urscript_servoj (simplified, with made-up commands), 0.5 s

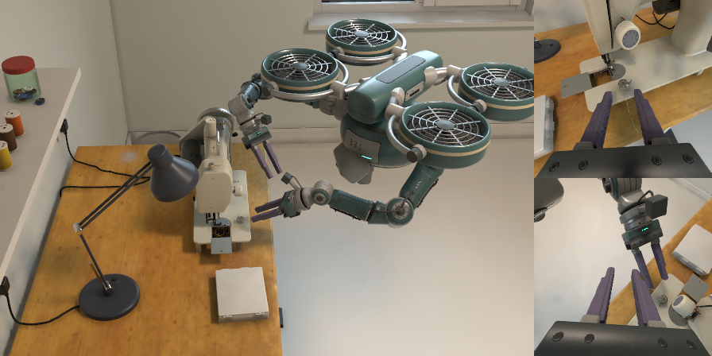R joints 88 74 -76 104 -54 77 -55, 324 -181 194, 5 67 -74, 100 -8 0, 28. L joints 52 6 -64 85 -134 45 4, 418 -163 95, 40 -75 -52, -89 -47 0, 36. Torso joints 446. Camera 1572 931 1396, -60 -54 -59, -68 74 0
right: servoj([1.5316, 1.2837, -1.3304, 1.8167, -0.9342, 1.3357, -0.9639])
right: rq_move(167)
left: servoj([0.9149, 0.0980, -1.1172, 1.4795, -2.3424, 0.7885, 0.0687])
left: rq_move(141)
set_torso([0.446])

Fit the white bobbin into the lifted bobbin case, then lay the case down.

right: servoj([1.5316, 1.2837, -1.3304, 1.8181, -0.9352, 1.3349, -0.9625])
left: servoj([0.8971, 0.2222, -1.0840, 1.6922, -2.3398, 0.8757, 0.1294])
